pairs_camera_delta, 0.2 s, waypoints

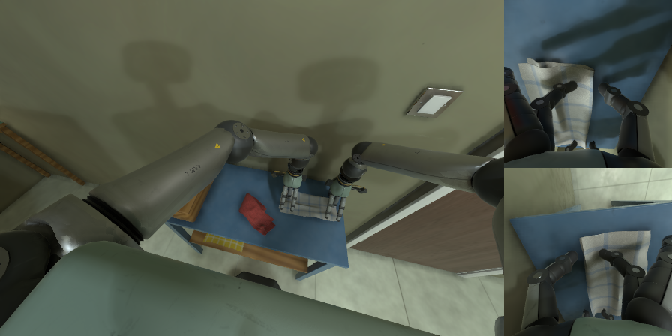R 369 143 787, 0 62 78, -24 76 -60, 32, tips 0 -25 145, 23 103 129, 0 24 147, -23 102 129. L 178 109 814, 0 62 78, 23 -76 60, 32, tips 0 25 145, 23 -103 129, 0 -25 146, -23 -102 129. Base. Camera 730, 0 -62 -79

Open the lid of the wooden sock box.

R: position x=-1 y=-12 z=-21 grip=+1 thumb thumb_x=+0 thumb_y=-1 thumb_z=+0 index index_x=+0 index_y=+0 index_z=+0 middle middle_x=+0 middle_y=+0 middle_z=+0 ring ring_x=+0 ring_y=+0 ring_z=+0 | L: position x=-1 y=-13 z=-21 rotation rx=+0.1 ry=-0.1 rz=-0.1 grip=-1 thumb thumb_x=+0 thumb_y=+0 thumb_z=+0 index index_x=+0 index_y=+0 index_z=+0 middle middle_x=+0 middle_y=+0 middle_z=+0 ring ring_x=+0 ring_y=-1 ring_z=+0 | base forward=+0 left=+0 turn_left=+0.0
